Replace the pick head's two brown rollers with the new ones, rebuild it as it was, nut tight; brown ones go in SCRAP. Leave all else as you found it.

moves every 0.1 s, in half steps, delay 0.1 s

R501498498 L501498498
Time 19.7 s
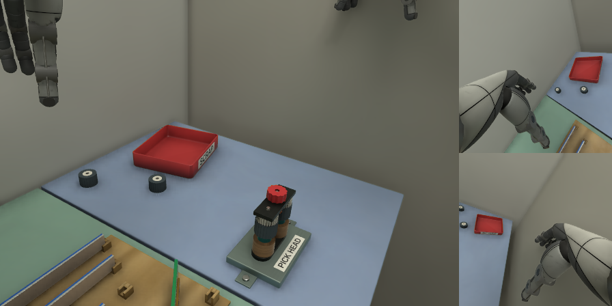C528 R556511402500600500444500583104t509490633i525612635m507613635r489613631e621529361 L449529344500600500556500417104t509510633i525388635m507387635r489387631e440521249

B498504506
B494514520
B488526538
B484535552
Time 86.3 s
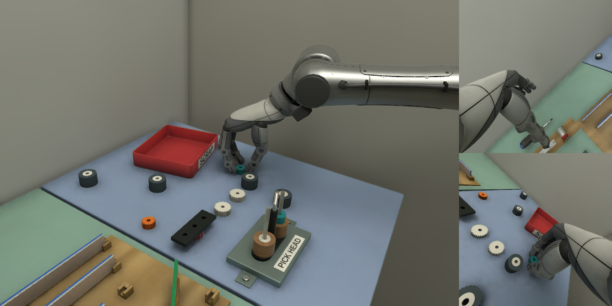C528 R508587400498600501405498533014t516536634i525565635m506566635r489560631e608524349 L415529289500600500574500432104t509510633i525388635m506387635r489387631e430521194

Rt500499500i500501500m500502500r500502500
Rt500499500i500502500
R503496497t499496500i500503500m500503500r500504500
R501484496t499493500i500506500m500505500r500507500
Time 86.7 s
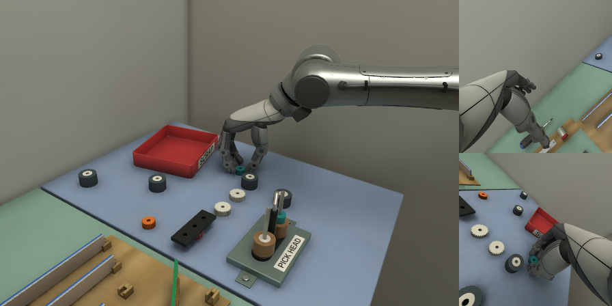C528 R508587400498600501405498533017t516534634i525567635m506568635r489562631e609524349 L415529289500600500574500432104t509510633i525388635m506387635r489387631e430521194

R501468496t499495500r500510500
R502446489500502500500r500508500
R506430476500504500500
R511424456500506500500
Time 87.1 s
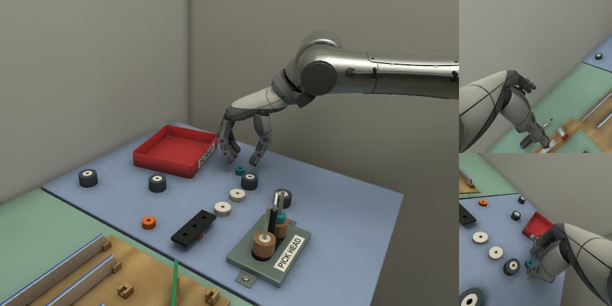C528 R509577397498600501406498534027t515529634i525572635m506572635r489572631e612520350 L415529289500600500574500432104t509510633i525388635m506387635r489387631e430521194

R515428434500508500500
R522440419499510499500
R523452409499512499500
R521462405497512500500
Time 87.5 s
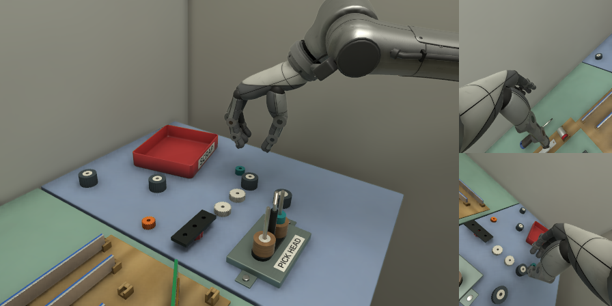C528 R513564381498600501409498541027t515529634i525572635m506572635r489573631e622519347 L415529289500600500574500432104t509510633i525388635m506387635r489387631e430521194

R524470402497512500500
R524478402500512500500
R523486406500512500500
R519502419499510499500
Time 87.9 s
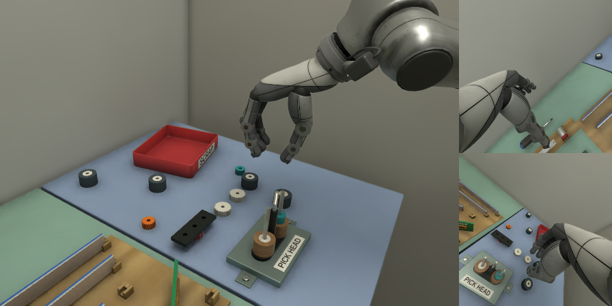C528 R518559361498600502413497549027t515529634i525572635m506572635r489573631e628524341 L415529289500600500574500432104t509510633i525388635m506387635r489387631e430521194

R515520434499508499500
R510546460
R505562483
R501566493
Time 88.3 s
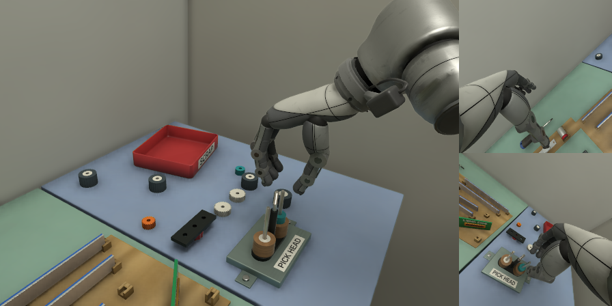C528 R520568352498600501415498552027t515529634i525572635m506572635r489573631e630531334 L415529289500600500574500432104t509510633i525388635m506387635r489387631e430521194

R500556497
R500540497
R501524499
R501510499
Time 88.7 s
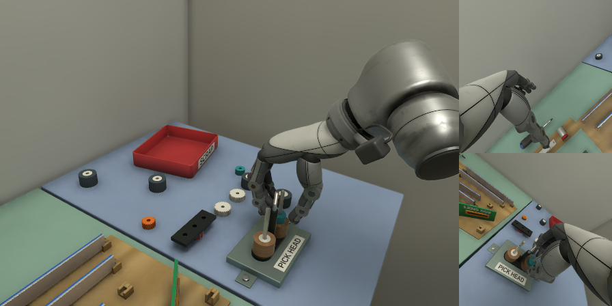C528 R520577352499600501415498552027t515529634i525572635m506572635r489573631e630535330 L415529289500600500574500432104t509510633i525388635m506387635r489387631e430521194

hold
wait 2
Rt500503500i500497500m500498500r500497500
Rt501506500i500493500m500494500r500494500
Rt501509500i500490500m500491500r500491500
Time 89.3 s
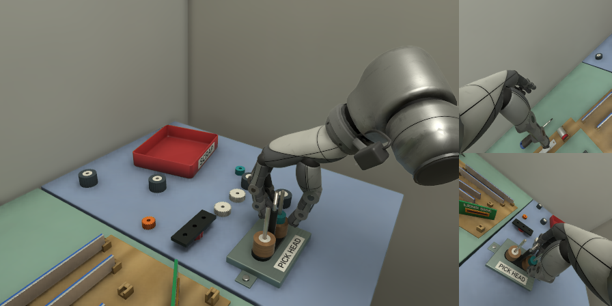C528 R520577352498600501415498552022t515531634i525569635m506570635r489570631e630535330 L415529289500600500574500432104t509510633i525388635m506387635r489387631e430521194

Rt501504500i500495500m500496500r500495500
Rt500498500i499495500m500496500r500495500
Rt500501499i499498499m500501500r500496500
Rt500505499i499497499m500499500r500495500
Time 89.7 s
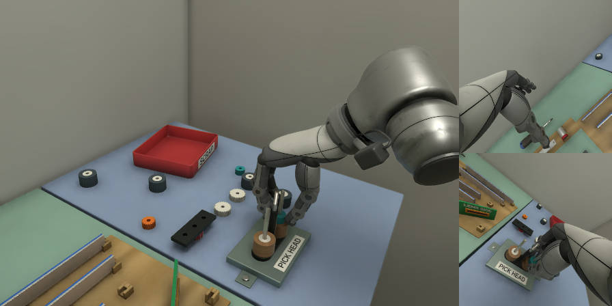C528 R520577352498600501415498552015t516533634i525564636m506565635r489563631e630535330 L415529289500600500574500432104t509510633i525388635m506387635r489387631e430521194

hold
R501490499t500504499
R501478499i500497499
R500460497t500503499
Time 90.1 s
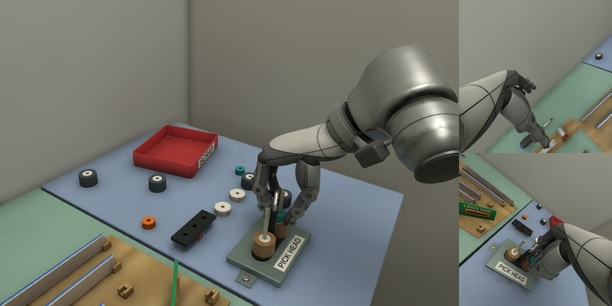C528 R520575352498600501415498552014t516535634i525564635m506565635r489559631e630535331 L415529289500600500574500432104t509510633i525388635m506387635r489387631e430521194

R500442497t500503499
R501432499
R501428499
R509438503
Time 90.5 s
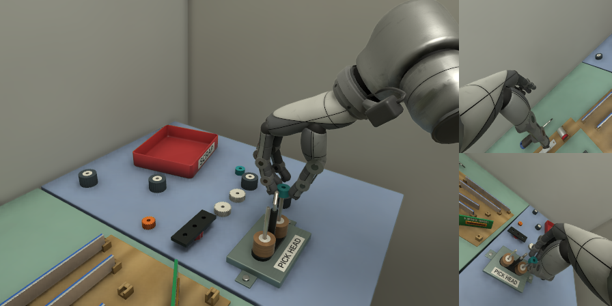C528 R520562352498600501415498552014t516534634i525563635m506565635r489559631e630529336 L415529289500600500574500432104t509510633i525388635m506387635r489387631e430521194

R524452512500494500500
R545472526500488500500
R566490538500482500500
R578510543500480500500
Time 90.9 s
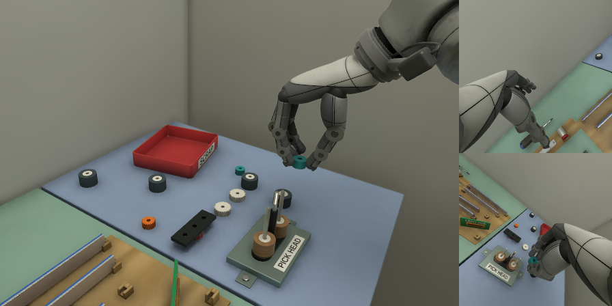C528 R529556358498600501411498545014t516534634i525563635m506565635r489559631e640518339 L415529289500600500574500432104t509510633i525388635m506387635r489387631e430521194

R571532539500482500500
R555550529500486500500
R536564520500490500500
R523570513500494500500
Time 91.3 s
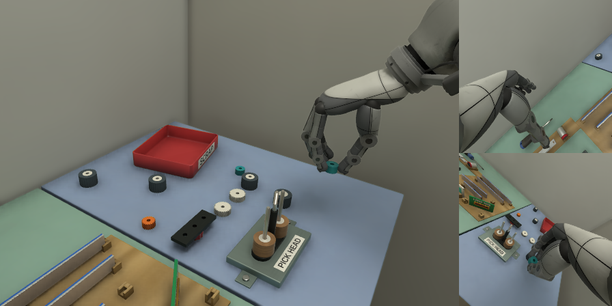C528 R541566365498600501406498535014t516534634i525563635m506565635r489559631e651510335 L416529289500600500574500432104t509510633i525388635m506387635r489387631e430521194

R516572507500496500500t500504499m500499499
R510570501t500504499
R506566497t500504499
R503552497t500504500
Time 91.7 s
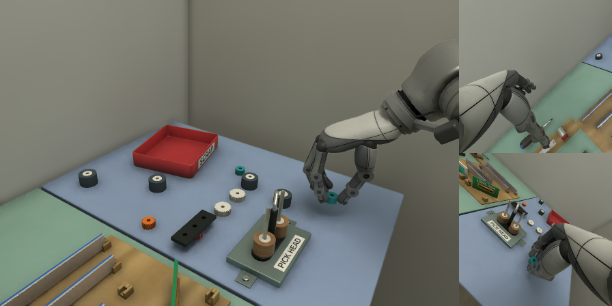C528 R543581366498600500406498533013t516534634i525563635m506565635r489559631e651517331 L416529289500600500574500432104t509510633i525388635m506387635r489387631e430521194

R500534497
R500516497
hold
R500498497
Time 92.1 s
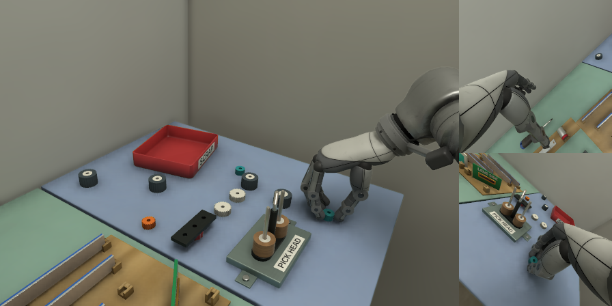C528 R543587366498600500406498533013t516535635i525563635m506565635r489559631e650520329 L415529289500600500574500432104t509510633i525388635m506387635r489387631e430521194

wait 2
R500500497t500502499i500499500
Rt500499500i500499500m500499500
R500500497i500501500m500501500r500501500
hold
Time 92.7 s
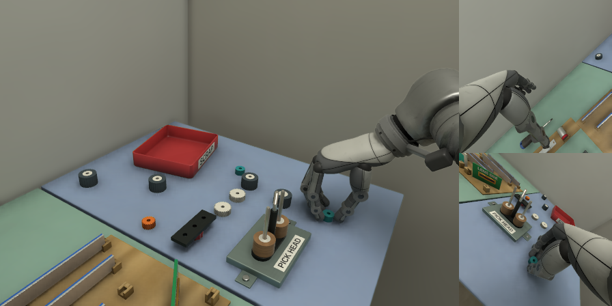C528 R543587366498600500406498533015t516533635i525564635m506565635r489559631e650520329 L415529289500600500574500432104t509510633i525388635m506387635r489387631e430521194

Rt500499500i500502500m500502500r500502500
R501496499i500502500m500502500r500502500
R501484499t499495500i500505500m500505500r500506500
R498464496t499492500i500509500m500509501r500511500
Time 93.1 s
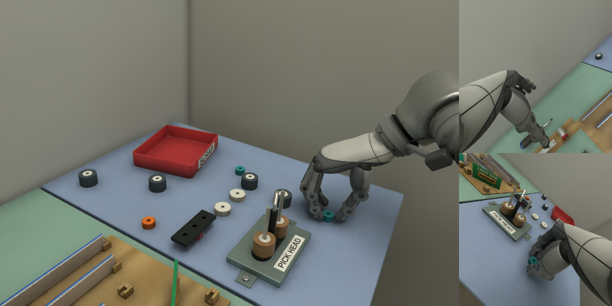C528 R543586366498600500406498533019t515532635i525567635m506568635r489562631e650520330 L415529289500600500574500432104t509510633i525388635m506387635r489387631e430521194

R494436492500498500500t499491500i500511500m500511501r500511500
R485414486501496499500r500512500
R468410473500492497500r500508500
R451416459499488499500m500501500
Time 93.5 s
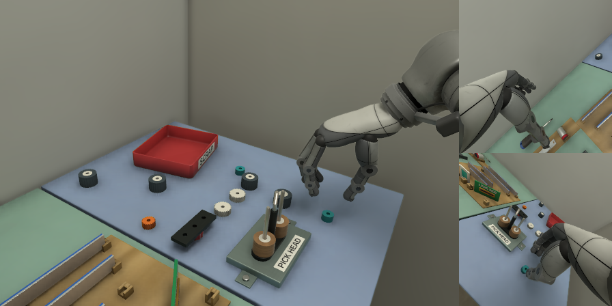C528 R540570363499600501405499530038t514523635i525577635m506579636r489577631e650512335 L416529289500600500574500432104t509510633i525388635m506387635r489387631e430521194

R433434445499486499500i499501500r500502500
R425452437500484500500
R420470433499482501500
R423486433499482501500
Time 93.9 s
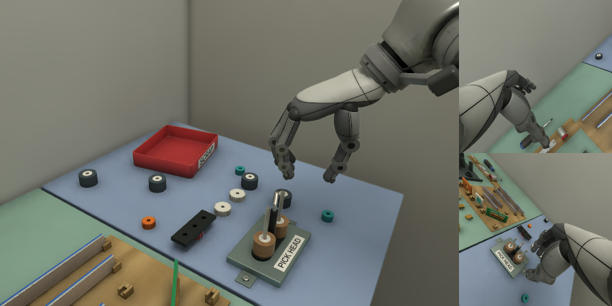C528 R524560351499600500402499519039t514523635i524578635m506579636r489579631e638515342 L415529289500600500574500432104t509510633i525388635m506387635r489387631e430521194

R437506444500484500500
R455528460500490500500
R477556478
R493576490500498500500
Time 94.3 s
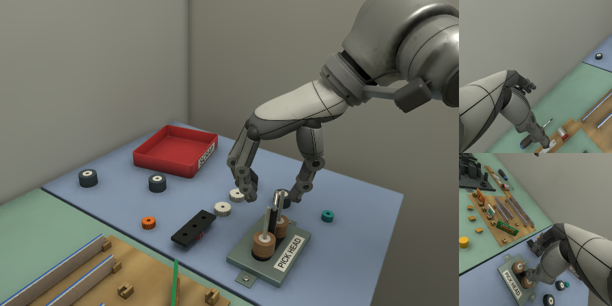C528 R514566342500600500401500511039t514523635i524578635m506579636r489579631e627524342 L415529289500600500574500432104t509510633i525388635m506387635r489387631e430521194

R501578496500498500500
R503566497
R501546499
R501528499
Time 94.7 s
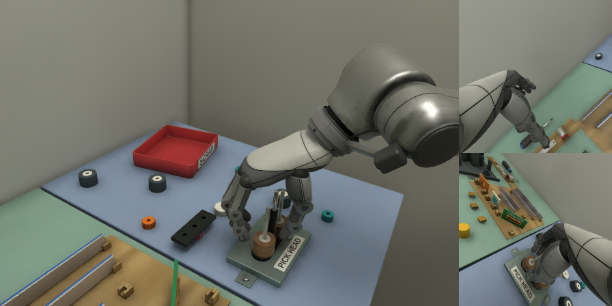C528 R514580342500600500401500510039t514523635i524578635m506579636r489579631e627530337 L415529289500600500574500432104t509510633i525388635m506387635r489387631e430521194

R501512499
hold
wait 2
Rt501505500i500497500m500496500r500497500
Rt501506500i500493500m500492500r500493500
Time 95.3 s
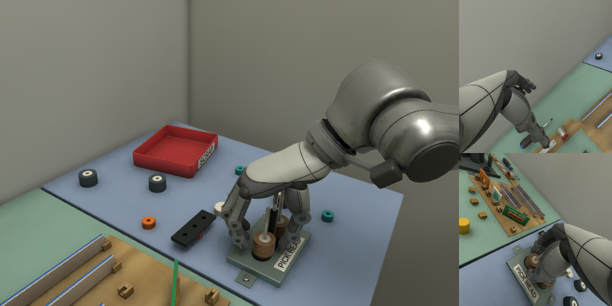C528 R514582342500600500401500510039t514523635i524578635m506579636r489579631e627531336 L415529289500600500574500432104t509510633i525388635m506387635r489387631e430521194

Rt501506500i500490500r500490500
Rt501505500i500495500m500494500r500495500
Rt500501500i500495500m500495500r500496500
Rt500505498i500499499m500499499r500496500
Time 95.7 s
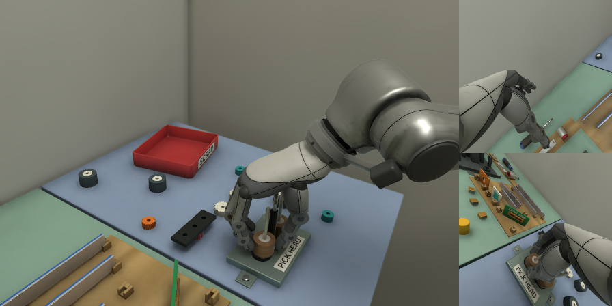C528 R514582342500600500401500510027t515528635i525571636m506571636r489570631e627531336 L415529289500600500574500432104t509510633i525388635m506387635r489387631e430521194

Rt501510497i500497498m500498498
Rt501514496i500496498m500498498
R501490499t501512498i499495499m500496499
R501474499t501511498i499494499m500496499
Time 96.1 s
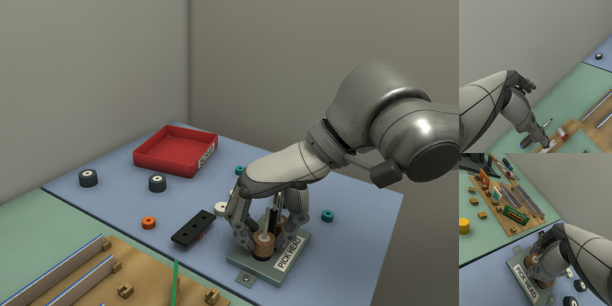C528 R514582342500600500401500510025t515530634i525571635m506571635r489566631e627531337 L415529289500600500574500432104t509510633i525388635m506387635r489387631e430521194

R500448497t500510498
R499420499t500510497
R500406497t500510497
R501406499t501511497
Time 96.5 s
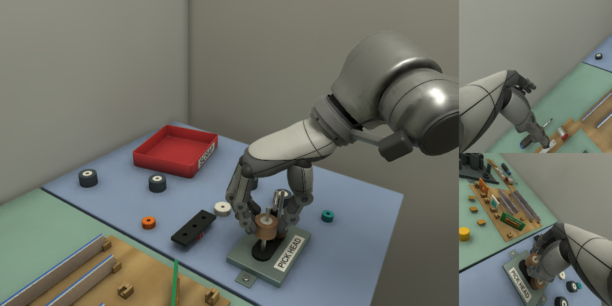C528 R514569342499600500401499510025t515530634i525570635m506571636r489566631e627524342 L415529289500600500574500432104t509510633i525388635m506387635r489387631e430521194

R496424504t501511498
R486446517500502500500t500510498
R474470539500506500500t500510498
R459492563499508501500t500510497
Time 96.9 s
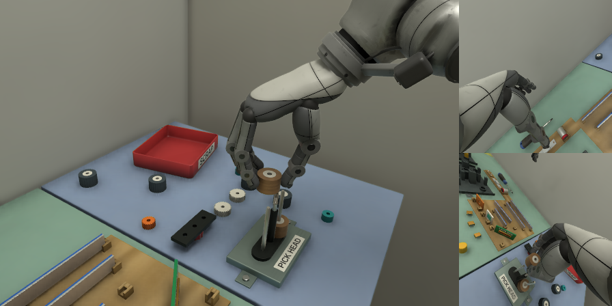C528 R512555345499600500401499512025t515530634i525570635m506571636r489566631e623518348 L415529289500600500574500432104t509510633i525388635m506387635r489387631e430521194

R447510579499508501500t500510497
R443520584501510501500t500510497
R445524585501510501500t500510498
R446526584501510501500t500510498
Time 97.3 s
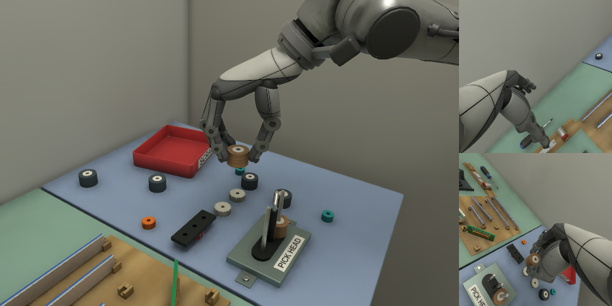C528 R500558362499600499402499518025t515530634i525570635m506571636r489566631e612518351 L415529289500600500574500432104t509510633i525388635m506387635r489387631e430521194

R446526584501510501500t500510498
R446526584503510500500t500510498
R445528585504512501500t500510498
R443530584503512503500t500510497
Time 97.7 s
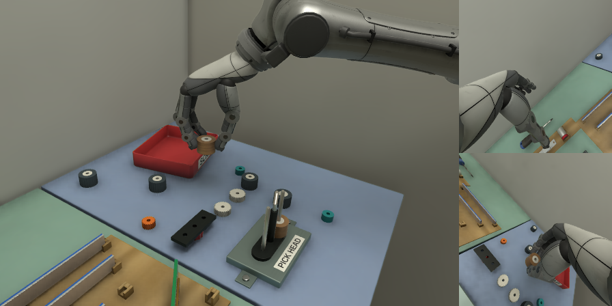C528 R489564381499600499403500525025t515530634i525570635m506571636r489566631e596519353 L415529289500600500574500432104t509510633i525388635m506387635r489387631e430521194

R446530581503510503500t500510497
R449528578504508501500t500510497
R455528568503508500500t500510498
R465526555503508500500t500510498
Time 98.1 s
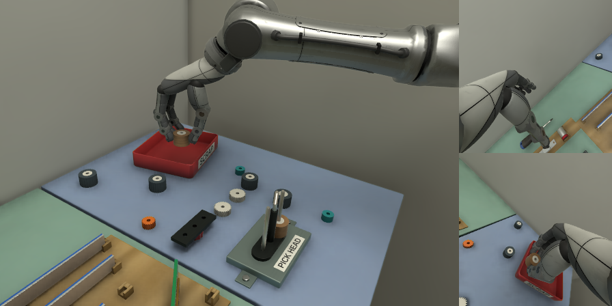C528 R477570399499600499405499532025t515530634i525570635m506571636r489566631e579518353 L415529289500600500574500432104t509510633i525388635m506387635r489387631e430521194

R476522538504506501500t500510498
R486518520t500510498
R496512510t500510498
Rt500510498
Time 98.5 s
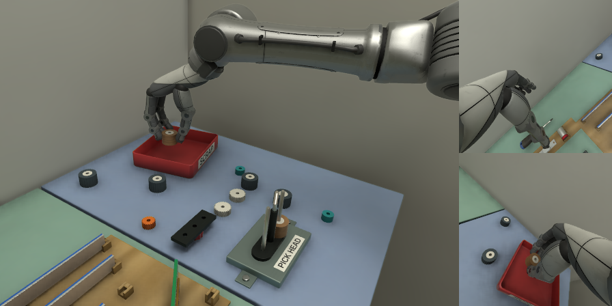C528 R472575406498600500406498535025t515530634i525570635m506571636r489566631e571517352 L415529289500600500574500432104t509510633i525388635m506387635r489387631e430521194

Rt500510497
Rt500510497
Rt500510497
R500504497t500510498
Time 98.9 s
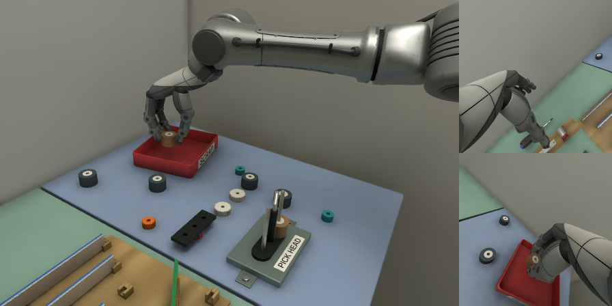C528 R472575407498600501406498535025t515530634i525570635m506571636r489566631e571518352 L415529289500600500574500432104t509510633i525388635m506387635r489387631e430521194

R500514497t500510498
R501524499t500510498
R503536497t500510498
R501534496t500510498
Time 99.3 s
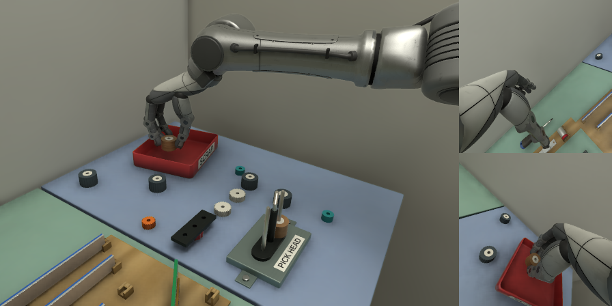C528 R472580407498600501406498535025t515530634i525570635m506571636r489566631e569519351 L415529289500600500574500432104t509510633i525388635m506387635r489387631e430521194

R501524496t500510497
R501510499t500510497
Rt500510497
Rt500510498
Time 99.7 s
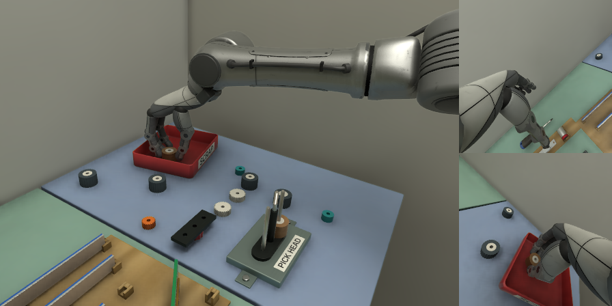C528 R472585407498600501406498535025t515530634i525570635m506571636r489566631e568521349 L415529289500600500574500432104t509510633i525388635m506387635r489387631e430521194

Rt500510498
Rt500510498
R503498497t500505499i500497499m500498499
R503500497t500500499i500500501m500499500
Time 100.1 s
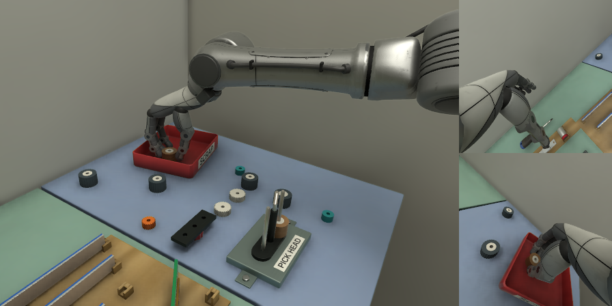C528 R472585407498600501406498535025t515530634i525570635m506571636r489566631e568521349 L415529289500600500574500432104t509510633i525388635m506387635r489387631e430521194

Rt500499500i500501500m500501500r500501500
R500500497m500501500
Rt500499500i500501499m500502500r500502500
Ri500502500r500502500
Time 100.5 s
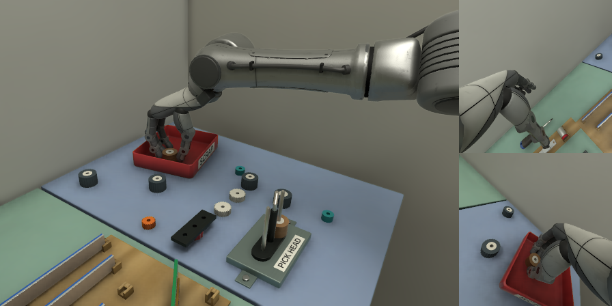C528 R472585407498600501406498535028t515528634i525571635m506572636r489567631e568521349 L415529289500600500574500432104t509510633i525388635m506387635r489387631e430521194

R503488497499506501500t499496500i500505500m500505500r500506500
R503476497497518500500i500505500m500505500r500509500
R498462496497524500500i500504500r500509500
R488450489496526502500
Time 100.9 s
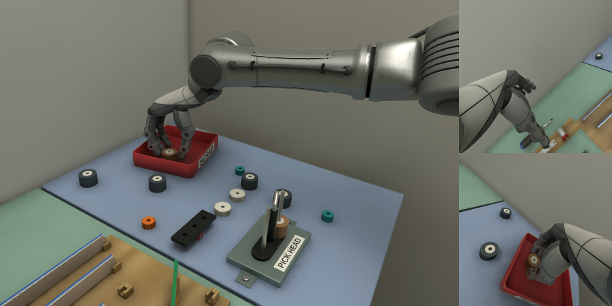C528 R472582407498600499410498543036t514524634i525576635m506577636r489574631e570521349 L415529289500600500574500432104t509510633i525388635m506387635r489387631e430521194

R470450477496528502500
R444462461496532502500
R421476447499536501500
R412488442499538501500
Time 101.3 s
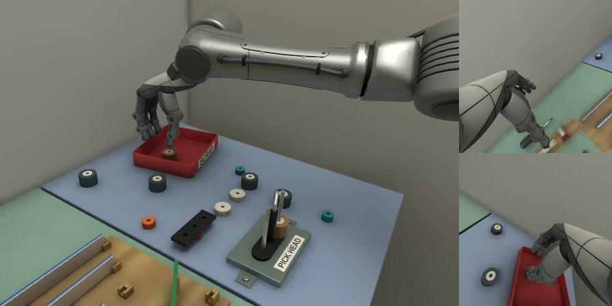C528 R463573401496600497422499562038t514524634i525577635m506578636r489578631e562523346 L416529289500600500574500432104t509510633i525388635m506387635r489387631e430521194

R413500440499538501500
R416508443499536501500
R432518450499534501500
R452526460497534503500
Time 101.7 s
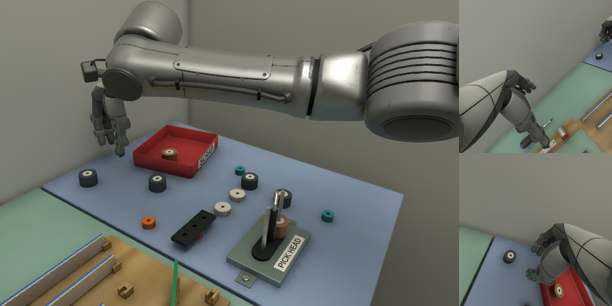C528 R444574390494600496442500581038t514524634i525577635m506578636r489578631e543524334 L415529289500600500574500432104t509510633i525388635m506387635r489387631e430521194

R471528475499534504500
R486526489500534503500
R496516496500526503500
hold
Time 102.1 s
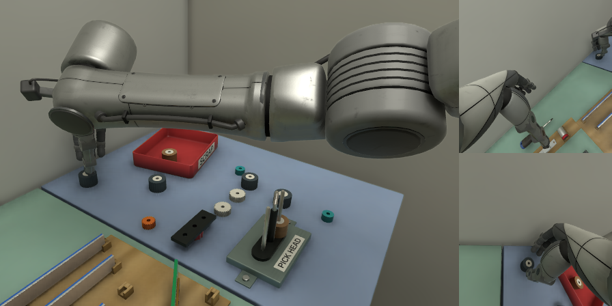C528 R438580385491600496464500593038t514524634i525577635m506578636r489578631e533524327 L415529289500600500574500432104t509510633i525388635m506387635r489387631e430521194

hold
hold
R504498501500500500500
R503500500
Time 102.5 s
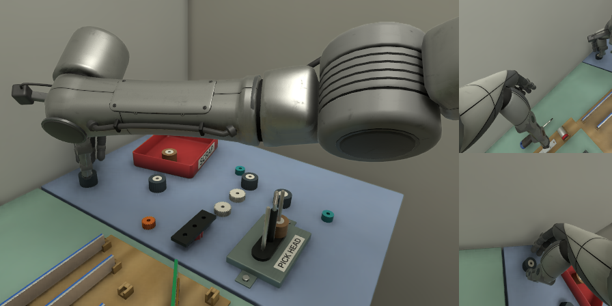C528 R438581385490599497466500594038t514524634i525577635m506578636r489578631e533524326 L415529289500600500574500432104t509510633i525388635m506387635r489387631e430521194

R503514497
R504528496
R504526498
R503514497
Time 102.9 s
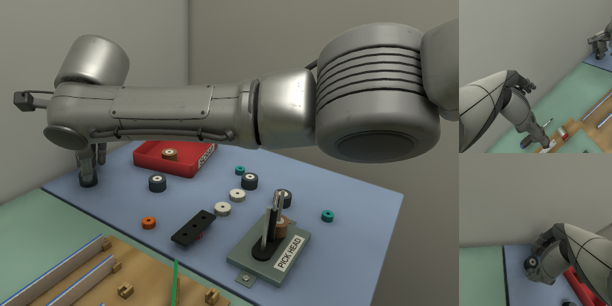C528 R438585385490599497466500594038t514524634i525577635m506578636r489578631e532524325 L415529289500600500574500432104t509510633i525388635m506387635r489387631e430521194

R503504497
hold
hold
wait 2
R506496500
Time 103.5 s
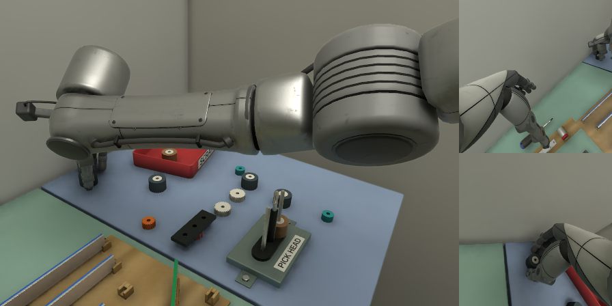C528 R438586385490599497466500594038t514524634i525577635m506578636r489578631e532524324 L415529289500600500574500432104t509510633i525388635m506387635r489387631e430521194

hold
R507498498
hold
hold
